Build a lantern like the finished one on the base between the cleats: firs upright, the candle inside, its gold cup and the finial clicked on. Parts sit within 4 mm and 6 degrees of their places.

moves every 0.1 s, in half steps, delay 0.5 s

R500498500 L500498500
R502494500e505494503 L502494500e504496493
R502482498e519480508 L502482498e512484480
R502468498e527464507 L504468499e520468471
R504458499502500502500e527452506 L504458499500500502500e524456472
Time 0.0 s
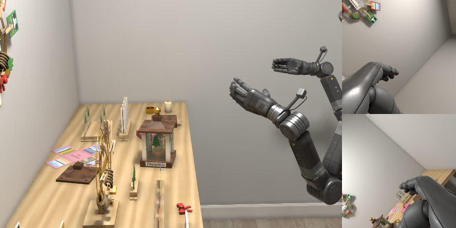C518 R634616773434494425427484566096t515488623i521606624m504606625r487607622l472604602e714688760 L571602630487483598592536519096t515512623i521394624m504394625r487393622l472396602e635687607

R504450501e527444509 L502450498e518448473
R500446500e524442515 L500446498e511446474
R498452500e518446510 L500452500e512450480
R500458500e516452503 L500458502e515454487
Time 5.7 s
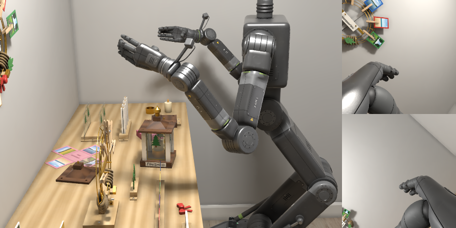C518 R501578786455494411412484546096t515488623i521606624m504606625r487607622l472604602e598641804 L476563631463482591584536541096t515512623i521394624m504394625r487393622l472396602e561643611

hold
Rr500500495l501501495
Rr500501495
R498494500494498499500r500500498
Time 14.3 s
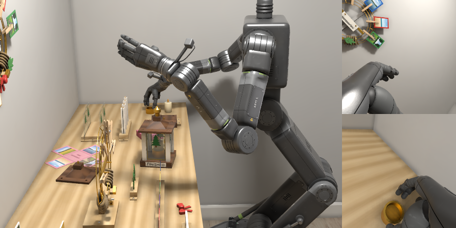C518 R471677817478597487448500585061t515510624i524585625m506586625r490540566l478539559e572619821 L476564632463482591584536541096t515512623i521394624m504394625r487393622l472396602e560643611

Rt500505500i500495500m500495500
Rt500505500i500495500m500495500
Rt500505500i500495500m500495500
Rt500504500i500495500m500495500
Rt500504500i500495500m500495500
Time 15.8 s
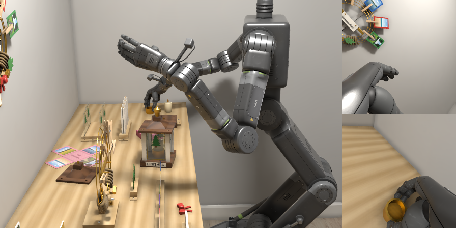C518 R471679817478597486448500585043t515516624i524575625m506574626r490540566l479539559e571620820 L476563632463482591584536541096t515512623i521394624m504394625r487393622l472396602e561643611

R500460500
R500466500t501518497m500492498r500501497l500500498
R500476500
R500486500
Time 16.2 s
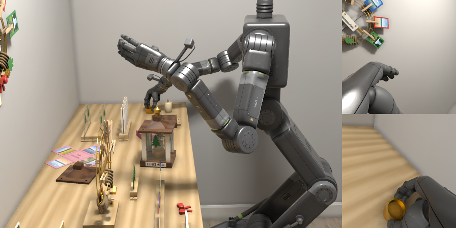C518 R471679817478597486448500585041t515518624i524574626m506574625r490540562l479539555e571620820 L476563632463482591584536541096t515512623i521394624m504394625r487393622l472396602e561643611

Rr499501498l500501499
hold
hold
R503488496r500502499l500501499
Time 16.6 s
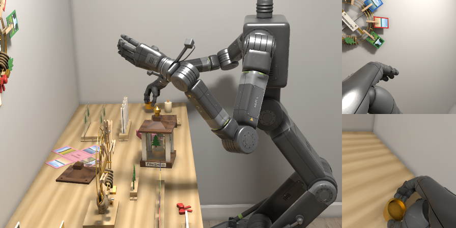C518 R471673817478597486448500585041t515518624i524574625m506573625r490540559l479539554e571617822 L476563632463482591584536541096t515512623i521394624m504394625r487393622l472396602e561643611

R506478489
R514468470
R525464448
R535470427
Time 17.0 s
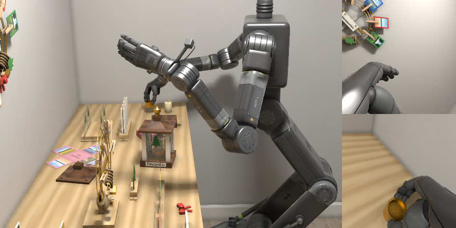C518 R471671817478597486448500585041t515518624i524573625m506573625r490541556l478541552e571617822 L476563632463482591584536541096t515512623i521394624m504394625r487393622l472396602e561643611

R540480414e503508496
R541490408498500500500e498514489
R541498408e495522483
R540508410
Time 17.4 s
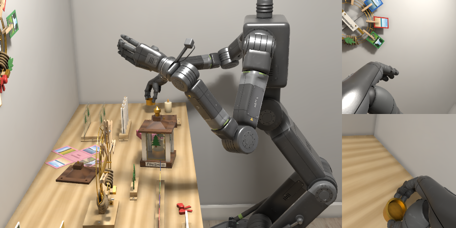C518 R473666813478597486448500585041t515518624i524573625m506573625r490543556l478542551e572616823 L476563632463482591584536541096t515512623i521394624m504394625r487393622l472396602e561643611

R537516416
R532524431
R525528448
R515530468
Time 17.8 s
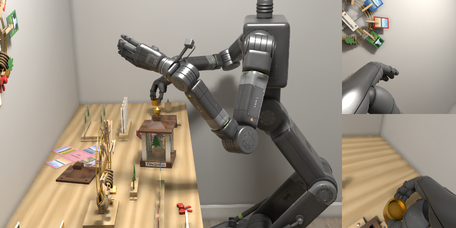C518 R481662794478596486448500585041t515518624i524573625m506573625r490543556l478542551e573618822 L476563631463482591584536541096t515512623i521394624m504394625r487393622l472396602e561643611

R505524487498500500500
R503514496
hold
hold
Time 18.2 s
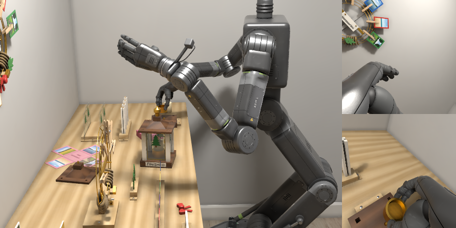C518 R489666778478596486448500585041t515518624i524573625m506573625r490543556l478542551e572625816 L476563631463482591584536541096t515512623i521394624m504394625r487393622l472396602e561643611

hold
hold
hold
R498498502
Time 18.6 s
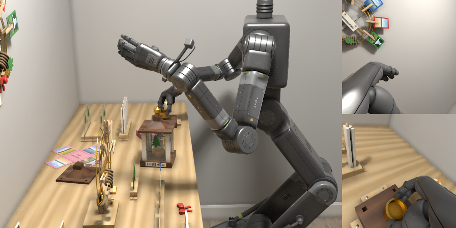C518 R490671774478596485448501585041t515518624i524573625m506573625r490543556l478542551e573628813 L476563631463482591584536541096t515512623i521394624m504394625r487393622l472396602e561643611

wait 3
R502502502502500500500
R502504502502500502500
R502508500
R500508500
R500506500
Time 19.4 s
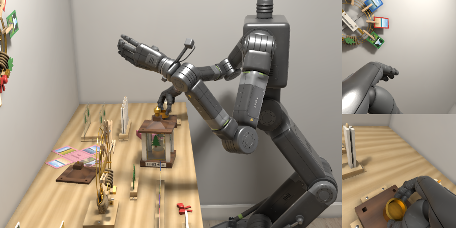C518 R490670774478596485448501585041t515518624i524573625m506573625r490543556l478542551e573628813 L476564631463482591584536541096t515512623i521394624m504394625r487393622l472396602e561643611

R500506502
R500504502
hold
hold
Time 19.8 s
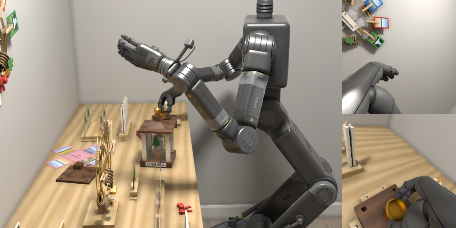C518 R491672775477596486448500585041t515518624i524573625m506573625r490543556l478542551e573629813 L476563631463482591584536541096t515512623i521394624m504394625r487393622l472396602e561643611

Rt503530492i499485496m500487496r500500501l500500501
R500500500t505544484i498478494m500480493
R500508500t505545483i497477494m500479493
R500518500t505545482i497477493m499479492r500500499e500500500
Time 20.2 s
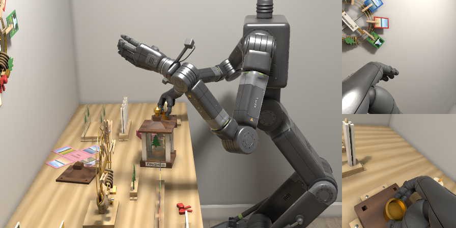C518 R490673775477596486448500585041t515517624i524573625m506573625r490543556l478542551e574629813 L476563631463482591584536541096t515512623i521394624m504394625r487393622l472396602e561643611

R502524502t505545482l501500499
R502532502
R500540502
R502542500501500496500
R502536500
hold
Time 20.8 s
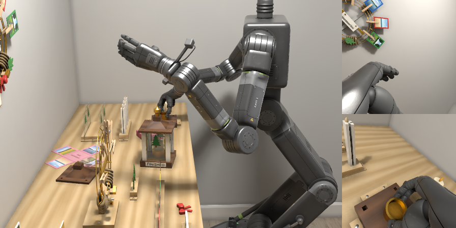C518 R490674774476596486448500585039t515519624i524573625m506573625r490543557l478542552e574629813 L476563631463482591584536541096t515512623i521394624m504394625r487393622l472396602e561643611

hold
R504524501t504541486i496482495m501483496
R504516501t503537489i497484496m501485497
R502506500t502533490i497485497m501486497
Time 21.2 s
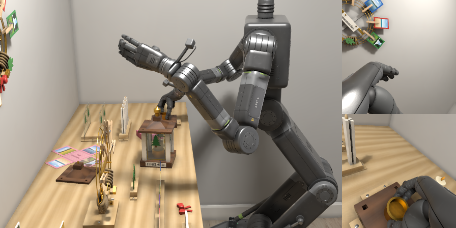C518 R490676774475596486448499585038t515518624i525571625m505571623r490543556l478542551e574629813 L477563631463482591584536541096t515512623i521394624m504394625r487393622l472396602e561643611

R502498500t502531491i497486497m501487497
R502496500t502530492i497487497
R502494500t502528493m500488497
R500492500t502527493
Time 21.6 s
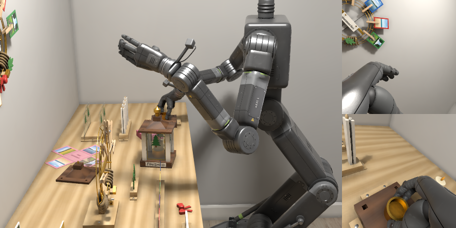C518 R490676775475596487448499585038t516518624i525571625m505571623r490543556l478542551e574629813 L476564631463482591584536541096t515512623i521394624m504394625r487393622l472396602e560643611

R500492500t502527494i497487497
Rt502526494
Ri498488497
Rm501488497
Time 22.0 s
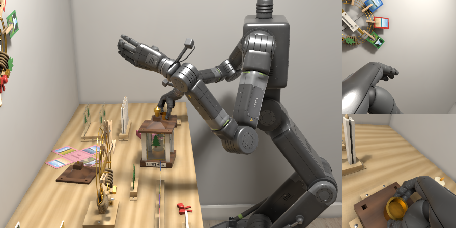C518 R490675775477596487448499585039t516518624i525572625m506572624r490543556l478542551e574629813 L476564631463482591584536541096t515512623i521394624m504394625r487393622l472396602e560643611

hold
Rt502525494
R500498500
R500500498502500500500
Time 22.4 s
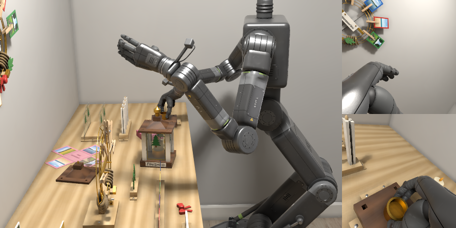C518 R490674775477596486448500585040t515517624i525572625m505572624r490543556l478542551e574629813 L476563631463482591584536541096t515512623i521394624m504394625r487393622l472396602e560643611

R500502498504500499500
R500502498506500499500t501519496i498491498m500491497
Rt500506499i499497499m500497499
R500500500t500499500i500501500m500501500
Rt500499500i500501500m500501500
R500498500t500499500i500502500m500502500
Rt500499500i500502500m500502500
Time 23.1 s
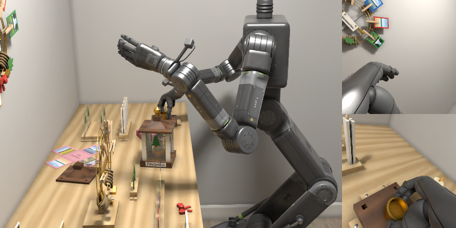C518 R490675774477597488448498585040t516518624i525572625m505572625r490543556l478542551e573630812 L476563631463482591584536541096t515512623i521394624m504394625r487393622l472396602e561643611

Rt500496500i500506500m500506500r500499501l500499501
Rt500494500i499509500m501509501r500499502l501497503
Rt500496500i499507500m501507501r500498506l500498505
Rr500499504
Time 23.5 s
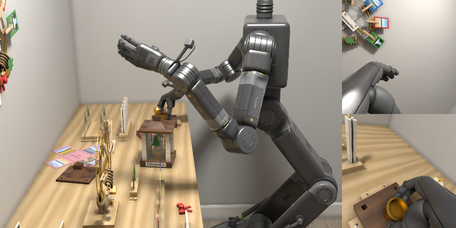C518 R490675774477597490448497585044t515515624i525574625m505574625r490543556l478542551e573630812 L476563631463482591584536541096t515512623i521394624m504394625r487393622l472396602e561643611

Rr500498504
Rr500498503l500501503
Rr500499503
Rl501500502
Rr500500502l501500501
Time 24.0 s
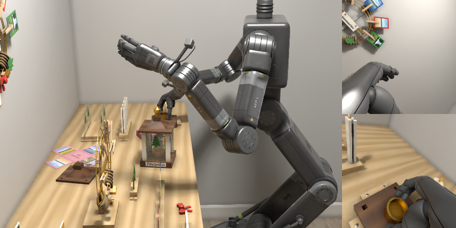C518 R490675774477597490448497585057t515510624i524582625m506583626r490541559l479539553e573630811 L476564631463482591584536541096t515512623i521394624m504394625r487393622l472396602e561643611

R500498502r500500502l500500501
R500488502r500501501l500500501
R500476502r500501501
R503458507498500502500e497482516
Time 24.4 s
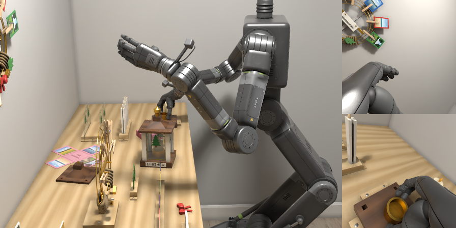C518 R490675774477597490448497585058t515510624i524583625m506583626r490539563l478540557e573630811 L476564631463482591584536541096t515512623i521394624m504394625r487393622l472396602e561643611

R504446519497500505500t500501500l500499501e505474527
R511448547492500511500e535462548
R518454575486500518500e568446567
R522466592483498523500e589430575
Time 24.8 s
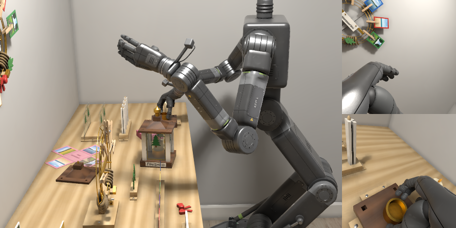C518 R490673774477597490448497585058t515510624i524583625m506583626r490540565l478540559e573630812 L476564631463482591584536541096t515512623i521394624m504394625r487393622l472396602e561643611

R523474600483498525500i499500500e596414572
R523482600483500525500e590404561
R521488600483500525500
R521500598483500525500
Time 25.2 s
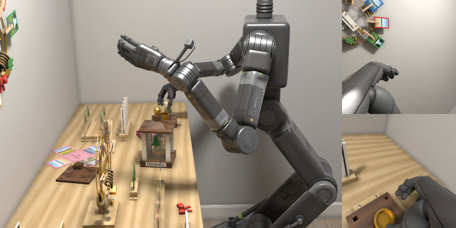C518 R491664779473595487448497585058t515510624i524583625m506583626r490540566l478539560e575624818 L476564631463482591584536541096t515512623i521394624m504394625r487393622l472396602e561643611

R520506592485500525500t500501500m500499500
R517516577485500522500i500499500
R511524557489498514500
R507526536494500509500
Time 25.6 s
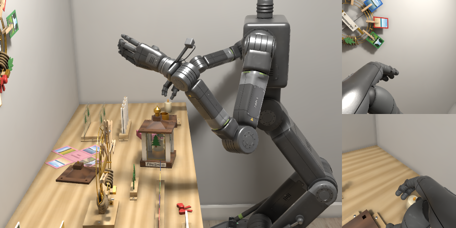C518 R496657802455585474448499585058t515510624i523583625m506583626r490540566l478539560e594607833 L476563632463482591584536541096t515512623i521394624m504394625r487393622l472396602e561643611

R503522515497500505500
R500514502
hold
hold
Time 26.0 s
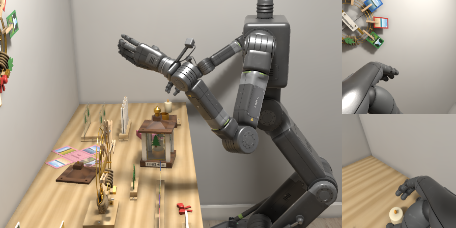C518 R500659820442573465448500585057t515511624i523583625m506583626r490540566l478539560e606590838 L476563632463482591584536541096t515512623i521394624m504394625r487393622l472396602e560643611

hold
hold
hold
hold
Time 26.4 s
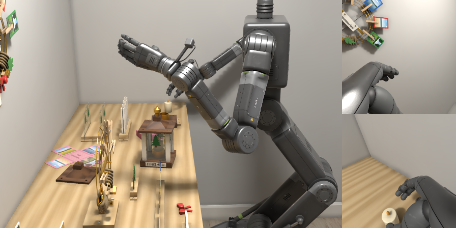C518 R500663824440570463447500585056t515511624i523582625m506582626r490540566l478539560e607591838 L476563632463482591584536541096t515512623i521394624m504394625r487393622l472396602e560643611

hold
R495506495
R487516491
R480528488
R476538485t500502500i500498500m500498500
R478538485t500505500m500497499l501500499
R487532491t500502500l501500500
R495526495t500503500i500498500m500498500
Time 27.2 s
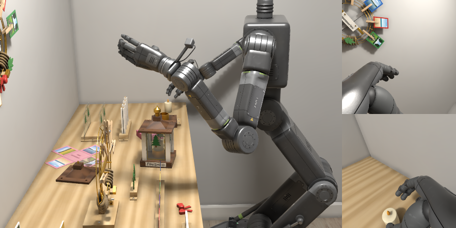C518 R500664823440571463448500585056t515511624i523582625m506582626r490540566l478539560e607592837 L476563632463482591584536541096t515512623i521394624m504394625r487393622l472396602e560643611

R498520498t500508499i500495500m500495500r500500498l500501498
R498512500t499500500i500499500m500500501r499500500l500501500
Rt500498500m500501500
Rr500500501l500500501
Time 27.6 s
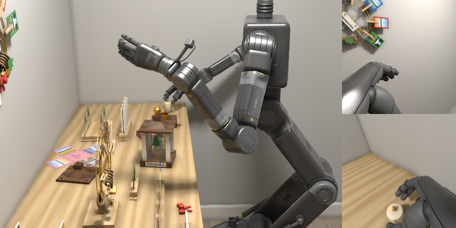C518 R496671821440570463447500585053t515513624i523581625m506581625r490540566l479539560e605603834 L476563632463482591584536541096t515512623i521394624m504394625r487393622l472396602e561643611

Rt500503500i500497500m500496500
Rt500505500i500495500m500495500
Rt500505500m500495500
Rt500504500i500495500m500495500
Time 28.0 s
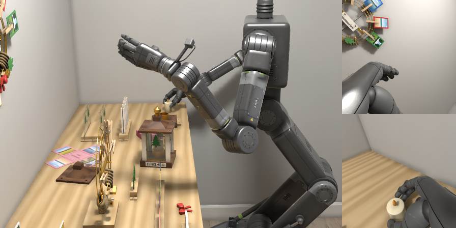C518 R495676820440570463447500585044t515518624i523578625m506577625r490540565l479539559e605607832 L476563632463482591584536541096t515512623i521394624m504394625r487393622l472396602e560643611

Rt500504500i500495500m500495500
Rt500504500i500495500m500495500
Rt500499500i500495500m500499500
Rt500501500i501500500m500499500
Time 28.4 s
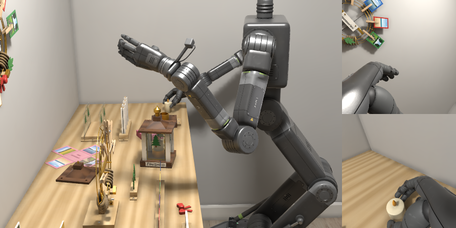C518 R495676820440571463448500585043t515518624i523576625m506576625r490540566l479540560e605607832 L476563632463482591584536541096t515512623i521394624m504394625r487393622l472396602e560643611

Rt500508499i500498500m500496499r500500499l500500499
Rt501516497i499495499m500493498r500500497l500500497
R500498500t501519496i499492498m500491497
R500492500t501517496r500500497l501501497e495488505
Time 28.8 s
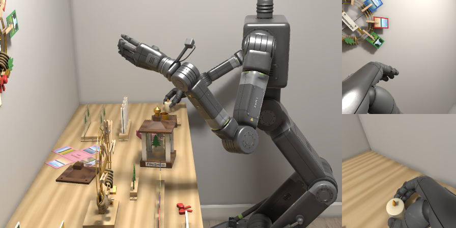C518 R495676820440571463448500585035t515521625i523571625m506571626r490540566l479540560e605607832 L476563632463482591584536541096t515512623i521394624m504394625r487393622l472396602e560643611

R498482500t501518496i499490498m500489497r500500497l501501498
R498468500r500500497l501501498
R500462498r500500497l500500498
R500466500
R498476500r500501497l500500498
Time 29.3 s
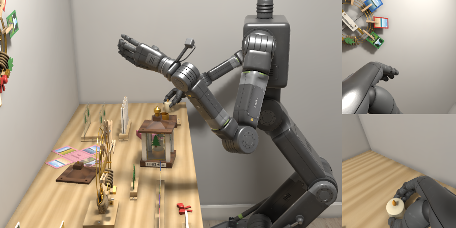C518 R495676820440571463448500585032t515523624i523570626m506570626r490540564l478540557e605607832 L476563632463482591584536541096t515512623i521394624m504394625r487393622l472396602e560643611

R498488498
hold
Rt502519495r499501498l500501498
hold
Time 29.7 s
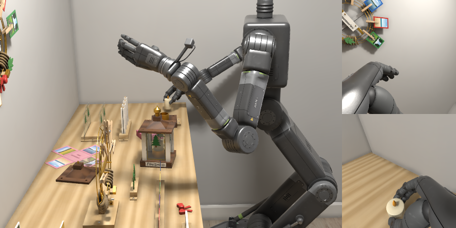C518 R495670820440571463448500585031t515522625i524569626m506569626r490540560l479541554e604602834 L476563632463482591584536541096t515512623i521394624m504394625r487393622l472396602e561643611

R500498500
R498488498r500502499
R498478489
R496466471
